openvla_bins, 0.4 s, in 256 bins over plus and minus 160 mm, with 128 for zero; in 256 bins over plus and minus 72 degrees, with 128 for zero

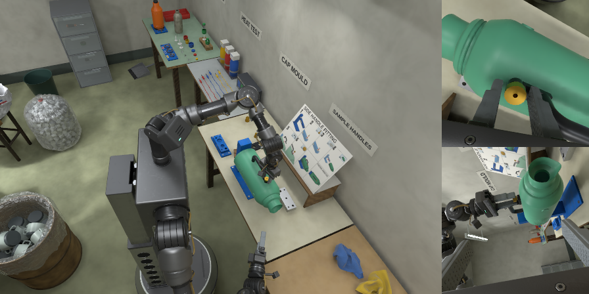R 185 422 1316, 22 -74 64, -3 65 76, 110. L 241 167 1519, -3 65 76, -59 -63 51, 32. Base. Camera 1505, 3 -65 -76

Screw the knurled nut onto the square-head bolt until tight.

128 128 128 128 128 128 255 128 124 124 130 80 72 75 128 128 128
